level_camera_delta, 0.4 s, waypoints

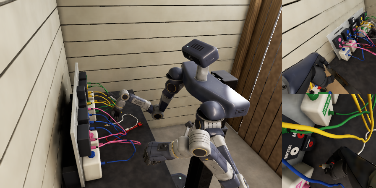R -212 910 1120, -33 56 -76, -25 72 64, 4, tips 13 33 125, 16 58 127, 7 45 62, -10 43 56, -22 41 51. L 58 628 553, -17 96 22, 95 22 -20, 12, tips 15 -28 124, 16 -66 125, 6 -44 75, -10 -40 66, -21 -39 59. Base. Camera 1014, 1 51 86, 100 -2 0

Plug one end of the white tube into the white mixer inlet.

R457484494498512498496t503512497i501488496m500500501r500500500l500500500 L500500500500500500499t500500500i500500500m500500500r500500499l501500499 B500500500
